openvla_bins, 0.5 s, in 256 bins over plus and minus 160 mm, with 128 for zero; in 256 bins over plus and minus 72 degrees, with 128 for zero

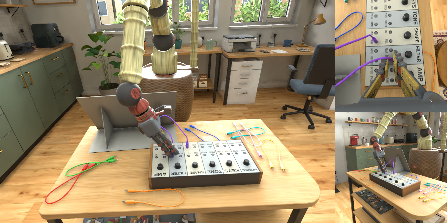R 15 150 735, 51 74 44, 3 49 -87, 11. Base. Camera 576, -4 -88 -48

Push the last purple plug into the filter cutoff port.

128 122 126 128 128 128 50 128 128 128
